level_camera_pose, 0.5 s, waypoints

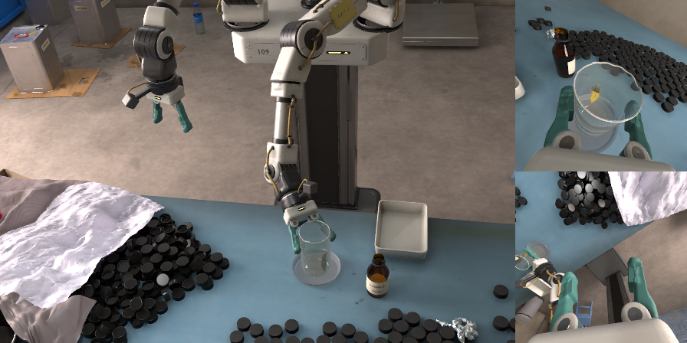R -263 693 1059, 0 100 0, -84 0 54, 72. L 34 940 893, 34 42 -84, -93 0 -37, 72. Camera 1730, -6 63 78, 99 10 0
R434673515500600500416500554072 L509735473534542416407500463072

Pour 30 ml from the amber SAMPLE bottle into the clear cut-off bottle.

R434674515500600500415500553072 L508729489533542416407500463072
